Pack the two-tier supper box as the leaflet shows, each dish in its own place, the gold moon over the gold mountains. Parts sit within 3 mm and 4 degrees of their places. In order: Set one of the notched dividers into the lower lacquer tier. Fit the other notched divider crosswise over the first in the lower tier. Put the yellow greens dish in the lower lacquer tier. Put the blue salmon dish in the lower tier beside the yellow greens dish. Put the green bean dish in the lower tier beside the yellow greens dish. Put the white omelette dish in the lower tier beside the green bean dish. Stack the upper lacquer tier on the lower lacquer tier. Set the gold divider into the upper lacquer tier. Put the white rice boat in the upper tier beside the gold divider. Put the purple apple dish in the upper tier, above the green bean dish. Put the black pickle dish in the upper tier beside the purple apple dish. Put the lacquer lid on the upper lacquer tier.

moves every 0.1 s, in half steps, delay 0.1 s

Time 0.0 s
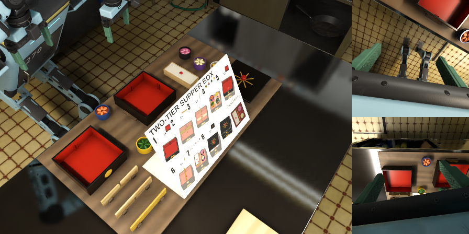C554 R392662429501600500543500590110e351635370 L445687489500600499457500410110e458645565

hold
B505501499
B517503495
B532506491
B544509488
B552510486
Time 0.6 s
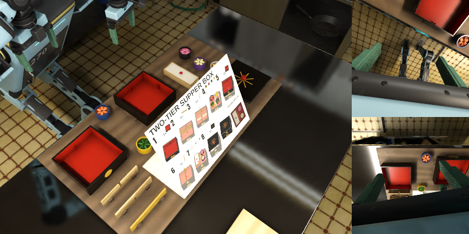C554 R399661426501600500544500590110e356635368 L453686485500600499455500411110e465645561

B553510486
B547509487
B536507490
B521504494
hold
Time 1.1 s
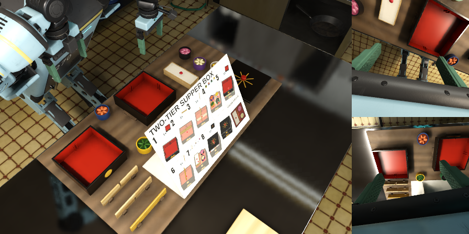C554 R422662416500600500548500587110e375635361 L478687473499600500451499413110e494645548

hold
hold
hold
hold
hold
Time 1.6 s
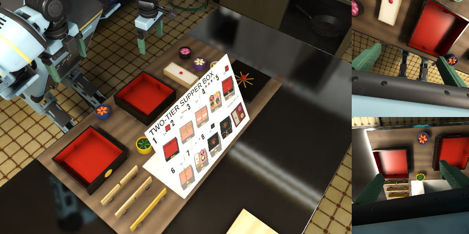C554 R421662416501600500549500587110e376635360 L478687473500600499451500413110e495645547

hold
R500504494500504500460 L510504503500498500464
R503512484500510500460 L524512506500496500500
R506522472502520502460 L543524513500494500500
R509528461502528502460 L561532519500492500500
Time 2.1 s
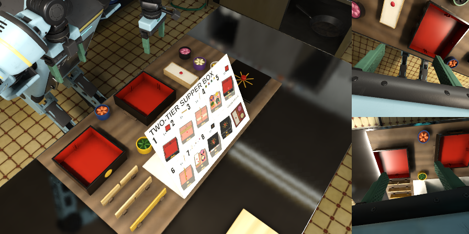C554 R422663414501600500553500585084e375636359 L481688474500600499453499412089e496646548

R512534453502532502460 L575540522500490500500
R510538449502534502465 L582544523500488500500
R510540447502536504500 L586546525500486498500e504528526
R512540447502538502500 L588546525502486498500e502522520
R512538449502538502500 L588546525500488500500
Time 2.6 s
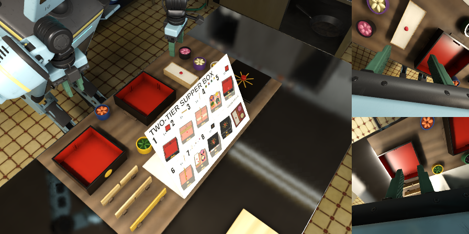C554 R425673400498600503578500563028e370644354 L503700480500600500463500407074e498655556

R512538447504536502500e475524488 L586546525500488500500
R514538447504536500500 L586546527500488498500
R512538449502538500500 L588546525500486498500
R512540449502538502500 L588546525500486498500
R514538447504536500500 L584544525500488498500
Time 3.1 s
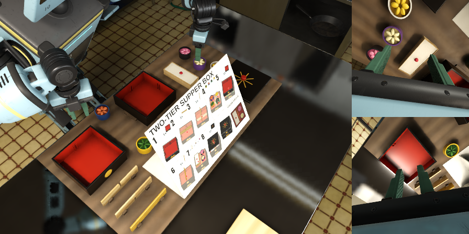C554 R428684385498600507595500531028e363651350 L527713487499600500475500403074e499662559

R512540447504536500500 L576540522500490498500
R512538447502536500500 L567534519500490498500
R516538449502536500500 L549524512500492498500
R522540454504538500500e494510498 L530516506
R529540458504538498500 L514508503
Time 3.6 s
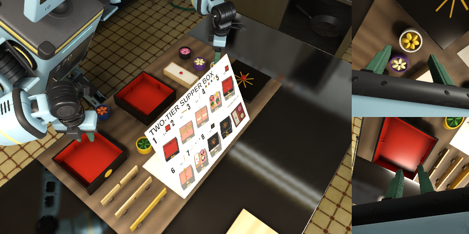C554 R432695371500599511600500497028e359658348 L545722492500600500484500401074e500668555

R537538465502536498500
R543538467502536498500
R547538470502538498500 L500500500500498500500
R549538470502538498500
R548538472504536498500
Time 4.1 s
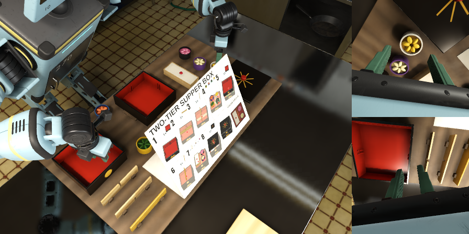C554 R444706362506599513592500461028e364661348 L546723492500600500484500401074e501669555

R544536473502532498500
R538532477502530498500
R529522482502522498500
R517514489500514498500
R508506495
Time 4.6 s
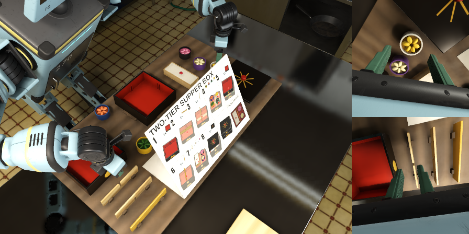C554 R454714355510598514579501438028e371664348 L546723492500600500485500401074e501669555

R502502498
hold
hold
R500510502e502498500
R502522504
R506540506 L500500500
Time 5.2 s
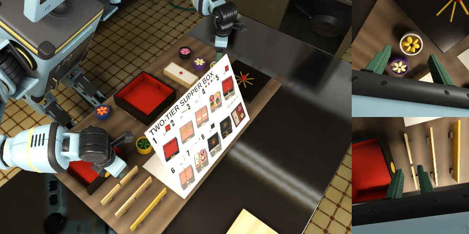C554 R454715355511598513578500437028e372664348 L546722492500600500485500401074e501668555

R506558506500502500500
R505568508
R505568510
R505558508e508512499
R506546506
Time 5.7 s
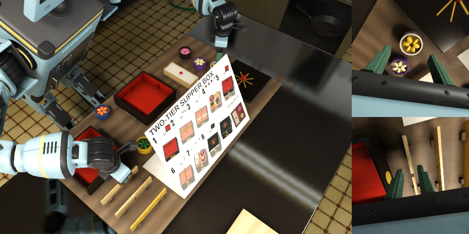C554 R456731357511599513577500437028e373669348 L546722492500600500485500401074e501668555

R504534504
R502526502
R502518502
R502510502
hold
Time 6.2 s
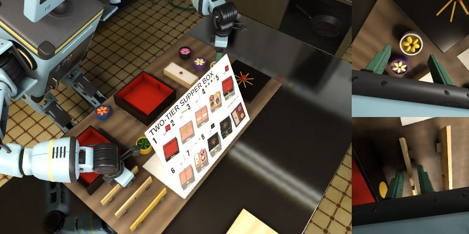C554 R457740358511598513577500436028e375672348 L546722492500600500484500401074e501668555

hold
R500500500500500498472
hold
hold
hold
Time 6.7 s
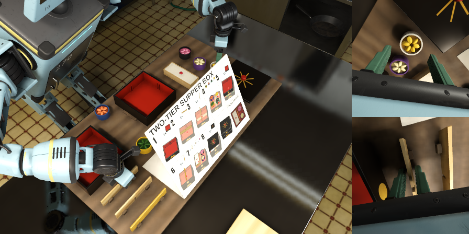C554 R457740358512598513577499437012e375672348 L546722492500600500485500401074e501668555

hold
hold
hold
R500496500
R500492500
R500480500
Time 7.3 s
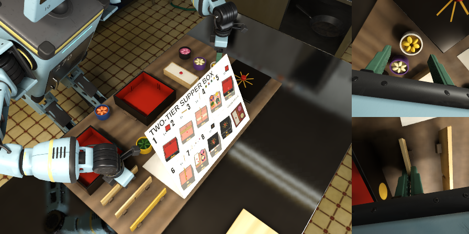C554 R457740358512598513577499437004e375672348 L546722492500600500485500401074e501668555

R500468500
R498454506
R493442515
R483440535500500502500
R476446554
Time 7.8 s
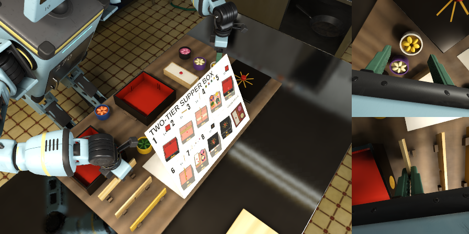C554 R456728361512598513577499436004e373669348 L546722492500600500485500401074e501668555

R468460574e480476500
R463472587
R473480594
R488486595
R508494597
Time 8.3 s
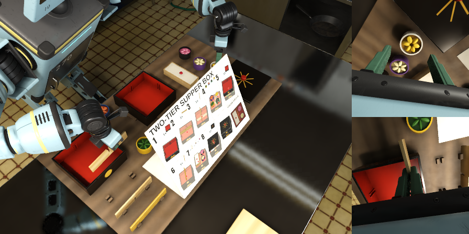C554 R448719383512599513577499436004e370663348 L546722492500600500485500401074e501668555

R522502598e563480517
R532506597e578478526
R536506597e582482531
R538506597e585488537
R538506597e587488545
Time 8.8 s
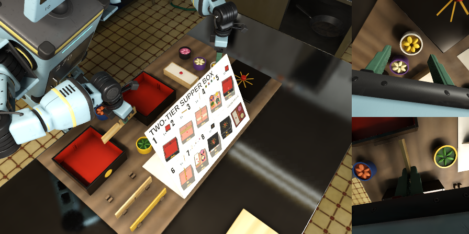C554 R456720410511599513577499437004e388658354 L546722492500600500485500401074e501668555

R538506597e584490551
R538506597e582492557
R538506597e579494562
R539506595e575494568
R535508589
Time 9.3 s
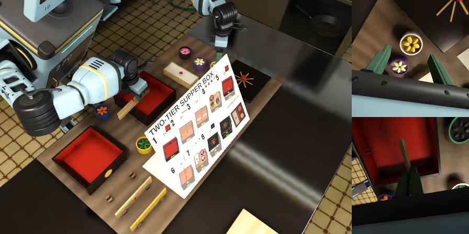C554 R467721437511599513577499437004e411655369 L546722492500600500485500401074e501668555

R532506577
R524502556
R513500533
R505500514
R502500504500498500500
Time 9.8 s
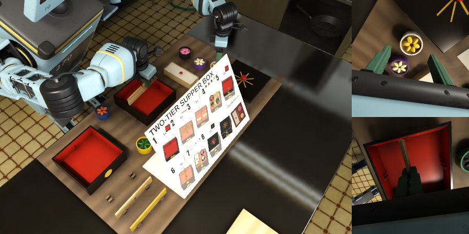C554 R473723453512598513577500437004e424656383 L546722492500600500485500401074e501668555

hold
hold
R500504500498502502500
R502506500496502504500
R504510500494500506500
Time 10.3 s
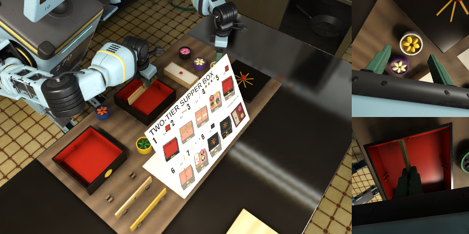C554 R473723454511599512577500437004e425656384 L546722492500600500484500401074e501668555

R504516498492502505500
R502522500494502504500
R502524500496500502500
R502524500
R500524500
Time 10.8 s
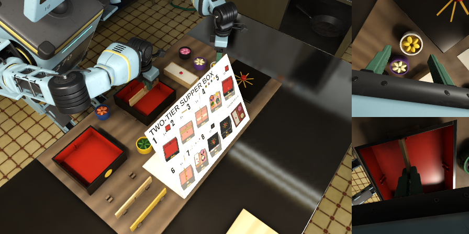C554 R474728454507600507577499436004e427658388 L546722492500600500485500401074e501668555

R500526500
R500530500
R500530500
R500526500
R500520500
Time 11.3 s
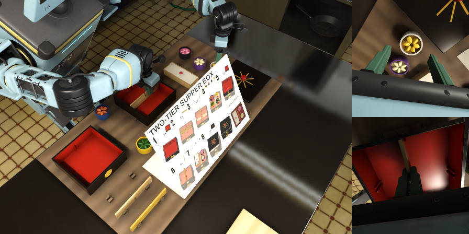C554 R474736454507600507577499436004e429662388 L546722492500600500485500401074e501668555

R500512500e500500500
R500506500e500494502
R500504500
hold
R500504500500500502500
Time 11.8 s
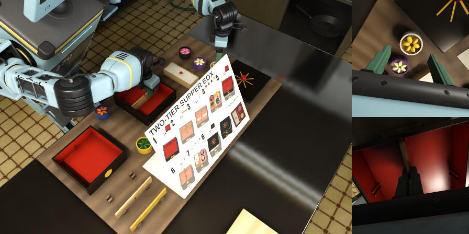C554 R474738454508599507577499436004e429662388 L546722492500600500485500401074e501668555

hold
hold
R500504500498500502522
hold
R500504500500500500500
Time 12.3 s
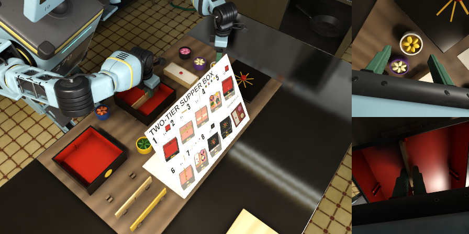C554 R474739454507600507577499436018e429662388 L546722492500600500485500401074e501668555

hold
R500492500
R500480500
R500460500
R498436498500502500500
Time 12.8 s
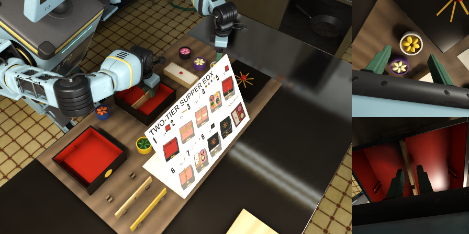C554 R474736454507600507577499436026e429662388 L546722492500600500485500401074e501668555

R495426488500510500500
R486432471500522500500
R478450450500536500500
R468470427500552500500
R459486412500564500503e435470439
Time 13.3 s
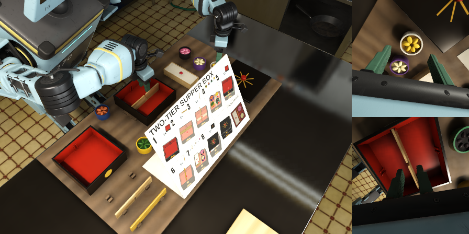C554 R470719445509599506561499421026e422652382 L546722492500600500485500401074e501668555

R455494404500568500500e427474438
R454496402500570500500e424484440
R454498402500572498500e420488444
R454496402498572498500
R454496402498570500500
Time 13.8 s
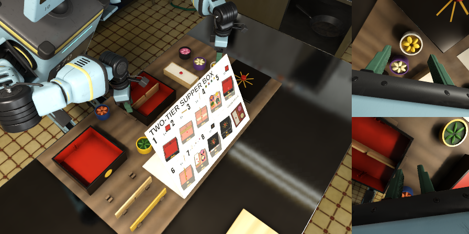C554 R458718419513599499499499400029e402647366 L546722492500600500484500401074e501668555

R454496402500570500500
R453498404500572500500
R453496404498572500500e423526464
R454496402496570500500e420532466
R454498402496570500500e424542470
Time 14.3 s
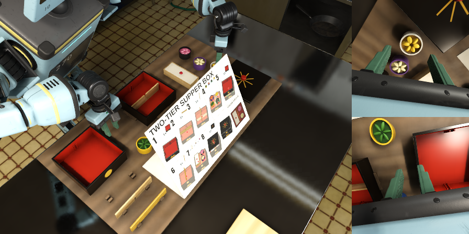C554 R445716392510599491436500423029e379650354 L546722492500600500485500401074e501668555

R456496402496570500500e429536478
R469496405498572500500e445520488
R493496413498572500500e476506496
R524498420496570500500e516500501
R554498426496570502500e554490508
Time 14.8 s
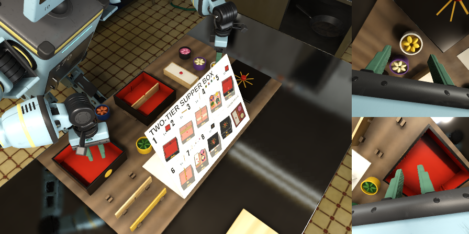C554 R437716366503599485402500481029e363657349 L546722492500600500484500401074e501668555

R572496431496570500500e575486514
R581496434496570500500e585492519
R581498438496568500500e590494525
R575498446496562500500
R560498457496548500500
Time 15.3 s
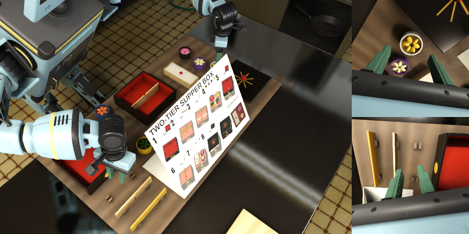C554 R457715348492599485411499545029e382655353 L546723492500600500485500401074e501668555

R542498471498532500500
R523498486498518498500
R510500495
hold
hold
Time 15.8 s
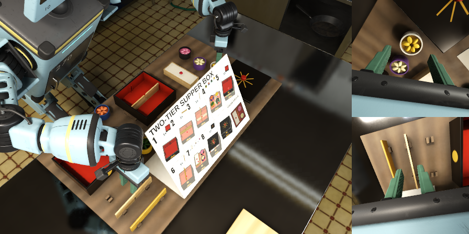C554 R464715342489598486423500564029e394656357 L546722492500600500484500401074e501668555

hold
R498508500
R498522498
R496542496
R494558494
R493568491502500500500
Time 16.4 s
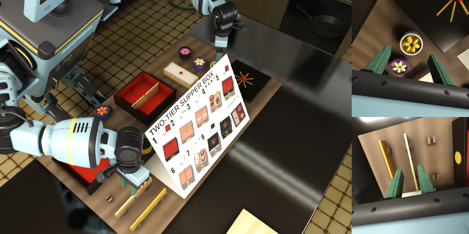C554 R464720342489598486423500564029e394658357 L546722492500600500485500401074e501668555

R493568491
R492558493
R494546496
R496534496
R498526496
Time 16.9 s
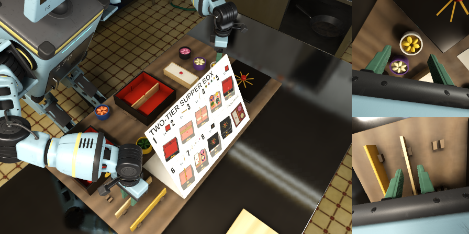C554 R462736340489598487423500564029e394666355 L546722492500600500484500401074e501668555

R498516498
R498510500
hold
R500502500
R500500498500500500471
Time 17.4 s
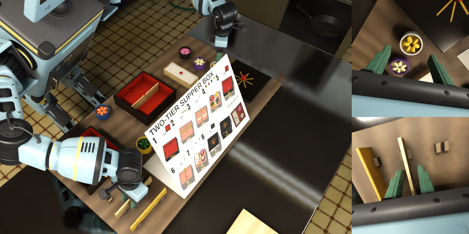C554 R462741339489598487423500564029e394668355 L546722492500600500485500401074e501668555

hold
hold
hold
hold
R500496500
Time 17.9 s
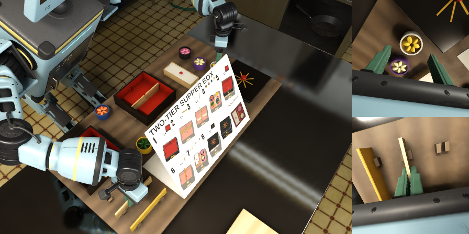C554 R462741339489598487423500564004e394668355 L546722492500600500485500401074e501668555

R500490500
R500480502e500484502 Le500498500
R500470502
R500452502
R498438506500496500500
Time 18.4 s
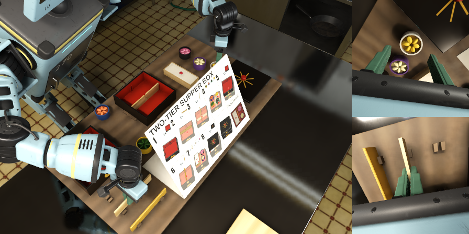C554 R462735339489598487423500564004e393665355 L546722492500600500485500401074e501668555

R486436519500490500500
R475444534500484500500
R464458551500478500500
R453474566502470502500
R448484574502466502500e451482490
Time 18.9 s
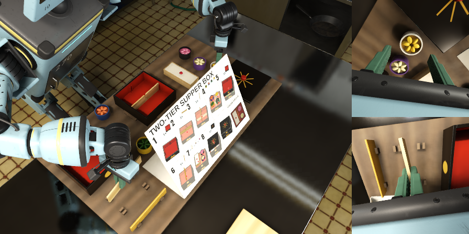C554 R455721348492598484414501551004e385658353 L546722492500600500484500401074e501668555

R446488578502466500500
R448488580502466500500
R452490580502464502500
R468494580502464502500
R488498581502464502500
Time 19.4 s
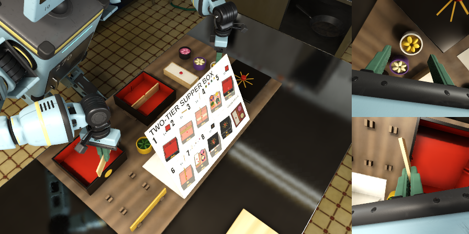C554 R442717370497598483402500520004e373655351 L546722492500600500485500401074e501668555

R511502583502464500500e539482515
R529506585502464500500
R539508585500466500500
R541510586500466500500
R543508586502464500500e573488536
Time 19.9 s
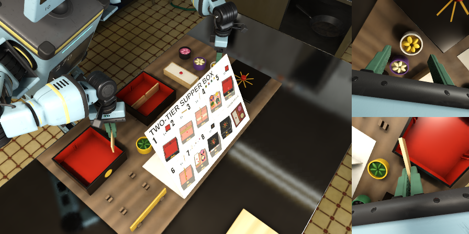C554 R448718393502598482401500486004e385651355 L546722492500600500485500401074e501668555

R545508586502464500500
R546508584500464498500
R544510584500466498500
R543508586502466500500
R543508586502464500500e566502555
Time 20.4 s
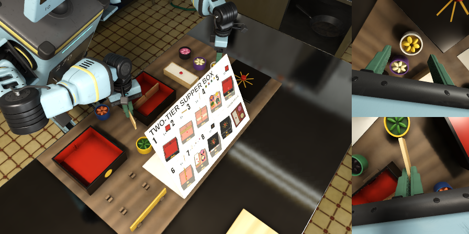C554 R460721417508598484411500454004e405650366 L546722492500600500485500401074e501668555

R545510586500464498500e562504557
R544510584500466498500e558508559
R540508577500468500500e550508556
R535504567500472500500
R524504548500480498500
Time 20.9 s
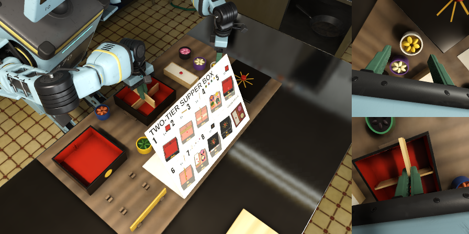C554 R472723439512598488430499428004e422652382 L546722492500600500485500401074e501668555

R516504531502488498500
R507502515502494500500
R502500502500498500500
R500500500
hold
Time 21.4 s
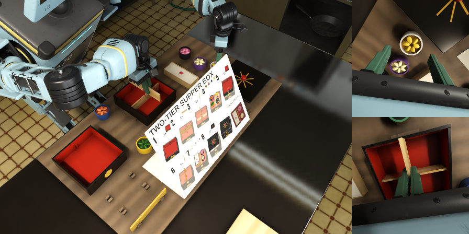C554 R475723445513598489437500423004e426653388 L546722492500600500484500401074e501668555

hold
R500502500
R500506500
R500512500
R502518500500500498500
R500522500
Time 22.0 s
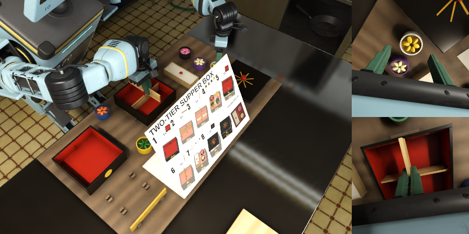C554 R475725445514598489437500423004e427654388 L546722492500600500485500401074e501668555

R500524500
R500524500
R500524500
R500526500
R500528500
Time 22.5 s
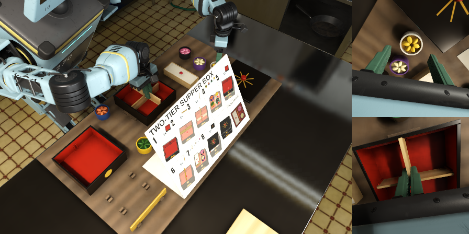C554 R475732445514598489437501423004e428657388 L546722492500600500485500401074e501668555

R500526500
R500524500
R500518500
R500512500
R500506500
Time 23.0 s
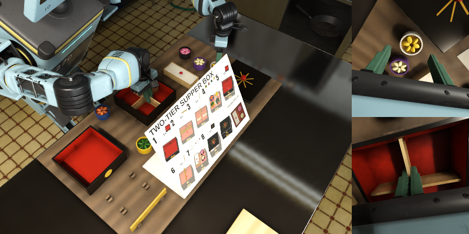C554 R475738445514598489436501423004e429661388 L546722492500600500485500401074e501668555

R500504500
hold
hold
R500502500500500500522
hold
hold
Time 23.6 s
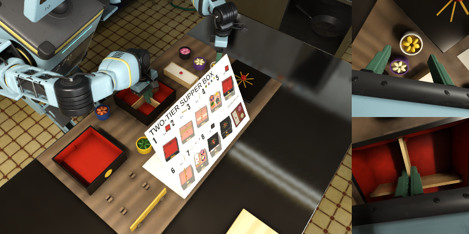C554 R475739445514598489436501423008e429662389 L546722492500600500485500401074e501668555

hold
R500496500
R500486500
R500472500
R500448498e490464499
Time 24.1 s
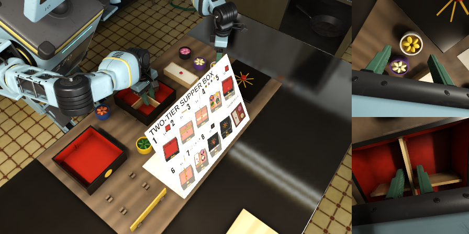C554 R475738445514598489436501423026e429661388 L546722492500600500485500401074e501668555

R500430496500498500500
R501430490502492502500
R499442482502486502500
R499464468502478502500
R497486460502470504540
